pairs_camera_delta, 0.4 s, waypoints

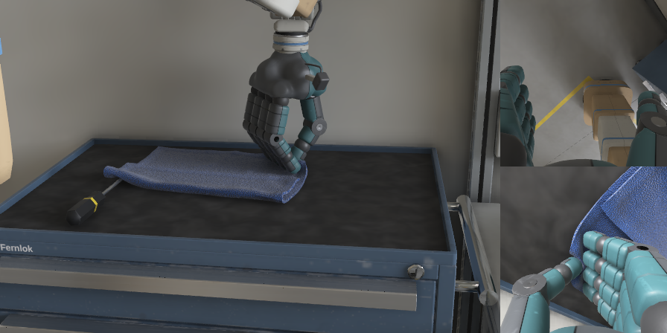R 66 -26 1250, -1 95 31, -91 12 -40, 0, tips 0 -16 181, 43 10 184, 14 10 184, -14 10 184, -43 10 184. L -924 42 924, 3 95 32, 82 -20 53, 156, tips 0 97 180, 43 -93 183, 14 -93 183, -14 -93 183, -43 -93 183. Camera 407, -3 -95 -32

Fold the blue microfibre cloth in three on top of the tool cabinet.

R: position x=-6 y=-2 z=-3 rotation rx=+0.4 ry=-1.9 rz=-0.9 grip=-1 thumb thumb_x=+0 thumb_y=+18 thumb_z=-9 index index_x=+0 index_y=-9 index_z=-4 middle middle_x=+0 middle_y=-9 middle_z=-4 ring ring_x=+0 ring_y=-9 ring_z=-4 little little_x=+0 little_y=-9 little_z=-4 | L: position x=+0 y=+0 z=+1 rotation rx=+0.1 ry=+0.0 rz=+0.0
